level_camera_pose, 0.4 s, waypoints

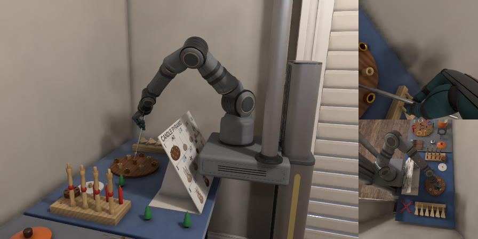R -179 361 1241, 23 90 36, -82 -1 57, 0, tips 12 33 105, 15 41 105, 5 37 56. Base. Camera 537, 0 25 97, 100 0 0
R455590560523590536418499557000t500500500i500500500m500500500 B500500500

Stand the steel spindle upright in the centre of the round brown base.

R455591561523590536418499557000t503510497i501495497
